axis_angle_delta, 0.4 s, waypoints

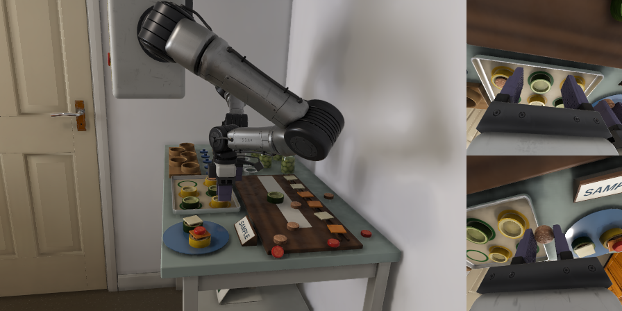R 209 -102 72, 0 0 -100, -11 -99 0, 32. L 285 57 76, 0 0 -100, -11 -99 0, 68. Base. Camera -38 -1059 495, 26 92 -29, 96 -26 4

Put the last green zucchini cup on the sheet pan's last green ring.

right position: -5.7 5.4 0.5; rotation: 0.28 -0.32 0.90 0.4; gripper: 3.1
left position: 8.1 -6.5 0.0; rotation: 0.82 0.54 0.20 0.4
base: 0.0 0.0 0.0
